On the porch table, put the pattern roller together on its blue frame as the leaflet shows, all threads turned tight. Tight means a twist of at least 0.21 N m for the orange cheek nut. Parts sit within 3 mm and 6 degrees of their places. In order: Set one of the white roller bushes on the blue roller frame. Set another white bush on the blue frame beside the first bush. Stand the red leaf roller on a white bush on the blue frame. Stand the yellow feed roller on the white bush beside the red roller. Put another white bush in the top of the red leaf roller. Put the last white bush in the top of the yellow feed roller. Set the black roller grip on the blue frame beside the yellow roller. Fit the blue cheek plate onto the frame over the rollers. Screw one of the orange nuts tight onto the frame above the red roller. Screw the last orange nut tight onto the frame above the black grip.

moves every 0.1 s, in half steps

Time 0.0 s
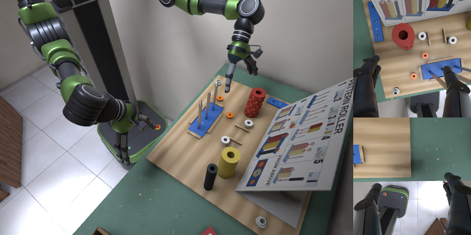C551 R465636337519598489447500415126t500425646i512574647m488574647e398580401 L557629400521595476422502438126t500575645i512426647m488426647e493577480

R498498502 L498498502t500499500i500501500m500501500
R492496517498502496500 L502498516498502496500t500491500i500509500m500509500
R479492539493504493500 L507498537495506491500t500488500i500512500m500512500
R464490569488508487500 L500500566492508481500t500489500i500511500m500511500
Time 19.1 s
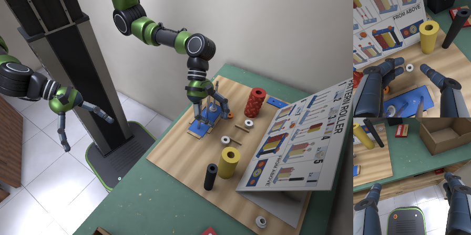C551 R427625339548571448426500432126t500425646i512574647m488574647e328573418 L529632356550570450416526453033t500525646i512475647m488475647e452590450

L506500544 B511486500
L502498546 B512487500
L502498546 B511487500
L506498544 B511487500
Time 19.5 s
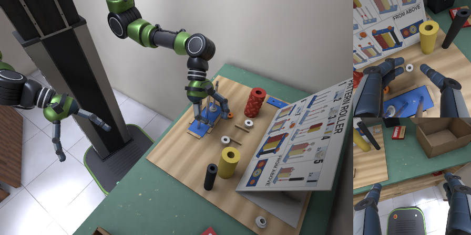C551 R426625332547571448426500432126t500425646i512574647m488574647e327573411 L529632356550570450416526453033t500525646i512475647m488475647e448590445

L504500544 B511487500
L504500544 B511487500
L503500542 B511487500
L503498542 B511488500
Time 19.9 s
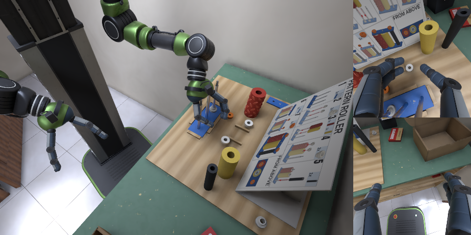C551 R425625324547571448426500432126t500425646i512574647m488574647e326573403 L529632356550570450416526453033t500525646i512475647m488475647e444590440

L505498542 B511488500
L505500542 B510488499
L505500542 B510488500
L503500540 B510488500
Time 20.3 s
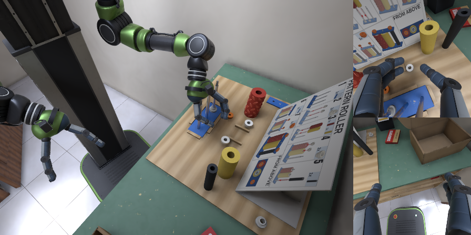C551 R425625318547571448426500432126t500425646i512574647m488574647e325573396 L529632356550570450416526453033t500525646i512475647m488475647e440590434

L503498540 B510488500
L503498538 B510488500
L503500538 B510489500
L503500536 B510489500
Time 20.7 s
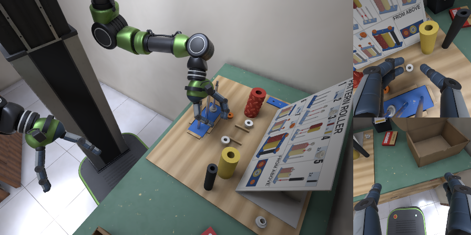C551 R424625311547571448426500432126t500425646i512574647m488574647e324573390 L529632356550570450416526453033t500525646i512475647m488475647e437590428

L503500536 B509489500
L505498536 B509490500
L502498534 B508490500
L504500534 B508490500
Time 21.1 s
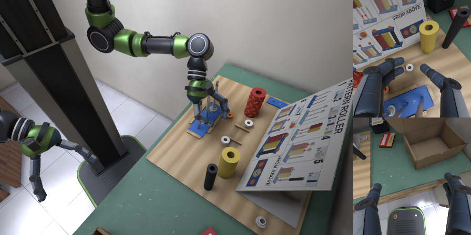C551 R423625305547571448426500432126t500425646i512574647m488574647e324573384 L529632356550570450416526453033t500525646i512475647m488475647e435590422

L502500532 B508491500
L502500530 B508491500
L504500530 B508491500
L504500528 B507492500
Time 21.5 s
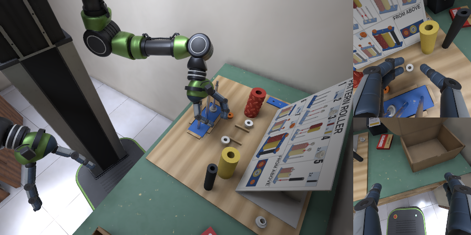C551 R422625300547571448426500432126t500425646i512574647m488574647e323573378 L529632356550570450416526453033t500525646i512475647m488475647e433590416

L501500526 B507492500
L501498526 B506492500
L501498526 B506493500
L501498524 B506493500
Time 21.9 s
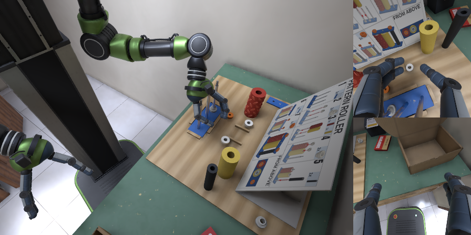C551 R422625296547571448426500432126t500425646i512574647m488574647e322573374 L529632356550570450416526453033t500525646i512475647m488475647e432590412

L503500522 B506493500
L503500520 B505494500
L500500518 B505495500
L501500520 B505495500
